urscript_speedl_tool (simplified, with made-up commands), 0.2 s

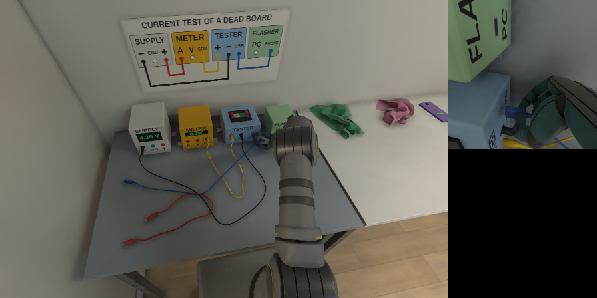R 124 652 629, -87 10 48, 2 98 -18, 0, tips 12 30 90, 16 47 93, 5 38 53. Base. Camera 700, 0 75 66, 100 0 0

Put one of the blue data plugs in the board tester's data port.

speedl(in_tool([0.013, -0.003, 0.004, 0.00, 0.00, 0.00]), a=5)
rq_move(253)
set_thumb([0.000, 0.000, 0.000])
set_index([0.000, 0.000, 0.000])
set_middle([0.000, 0.000, 0.000])
set_base([0.000, 0.000, 0.00])
